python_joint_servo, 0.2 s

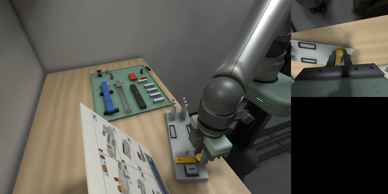R joints -26 43 1 86 -1 51 33, 570 264 45, 0 0 -100, 10 99 0, 23. Torso joints 486. Camera 801 447 469, -26 -74 -62, -94 35 -2
arm.servo_j([-0.447, 0.758, 0.021, 1.497, -0.016, 0.886, 0.575])
arm.gripper.move(0.023)
torso.move(0.486)

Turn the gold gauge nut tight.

arm.servo_j([-0.470, 0.759, -0.013, 1.498, 0.014, 0.883, 0.693])
arm.gripper.move(0.000)
